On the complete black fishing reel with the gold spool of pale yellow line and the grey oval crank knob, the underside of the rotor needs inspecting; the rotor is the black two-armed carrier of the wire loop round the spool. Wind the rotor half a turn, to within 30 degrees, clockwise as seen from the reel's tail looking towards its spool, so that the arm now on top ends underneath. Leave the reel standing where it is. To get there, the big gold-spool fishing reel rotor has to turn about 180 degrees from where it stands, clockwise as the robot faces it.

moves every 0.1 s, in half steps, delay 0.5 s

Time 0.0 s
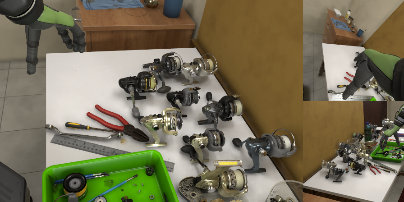C542 R458590378500600500550500587096t515488623i521606624m504606625r487607622e442497298

hold
Rt507504501i500503499m500501500
Rt537527501i501509496m500509499r500504499
Rt557557487i503525486m500522495r499513495
Rt548581466i505530479m500538483r497528485
Rt508585454i504527478m500534480r496530480
Rt485559465i503515485m501520484
Rt480529482i501505495m501508492r498509492
Rt488509496i501503497m500501499
Rt495497506i501494506m500476517r500488510
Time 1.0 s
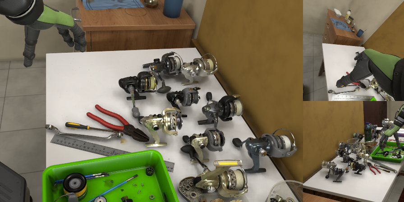C542 R458590378500600500550500587087t554514623i522616620m504618624r487612620e442497298

Rt492489513i502482514m500418518r503439521
Rt485483516i502475517m501394477r506402492
Rt478481514i502485510m501424442r506416449
Rt482490504i501489505m501473447r503461440
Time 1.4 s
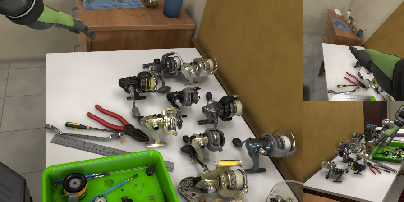C542 R458590378500600500550500587031t562600576i526640602m505652604r483642600e442497298

Rt490497498i500492503
Rt498498500m500500494
Rt501497501m500500498
R513504509502506498500
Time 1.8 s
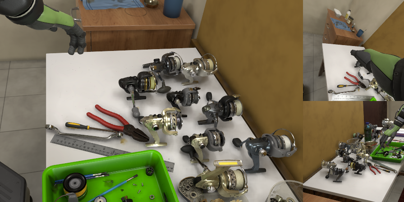C542 R458590378500600500550500587000t550591589i528623615m505567618r487577618e442497298

R534510521505514493500
R553516531507522489500t499499500
R564524540507528489500
R571530546507530489500
